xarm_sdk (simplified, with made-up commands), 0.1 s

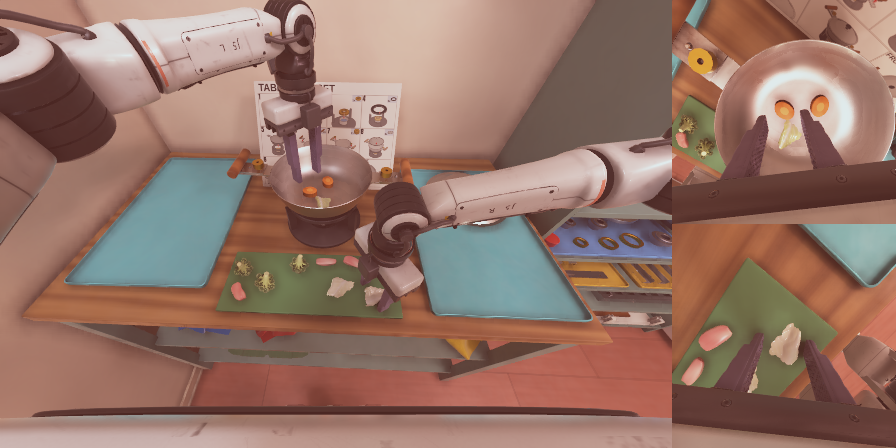R 347 -84 21, 0 0 -100, -89 -47 0, 56. L 582 68 167, 0 0 -100, 68 -74 0, 45. Base. Head 0 50. Camera 147 0 493, 64 0 -77, 0 -100 0
right.set_servo_cartesian([346.8, -84.1, 20.9, -180.0, -0.2, -62.3])
right.set_gripper_position(375)
left.set_servo_cartesian([581.6, 68.1, 167.3, -180.0, 0.0, 42.7])
left.set_gripper_position(302)
base.move(0.0, 0.0, 0.0)
head.move(0.0, 50.0)

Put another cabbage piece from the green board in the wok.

right.set_servo_cartesian([345.7, -84.1, 19.9, -180.0, -0.3, -62.3])
right.set_gripper_position(109)
left.set_servo_cartesian([577.6, 70.1, 185.3, -180.0, 0.0, 42.6])
left.set_gripper_position(282)
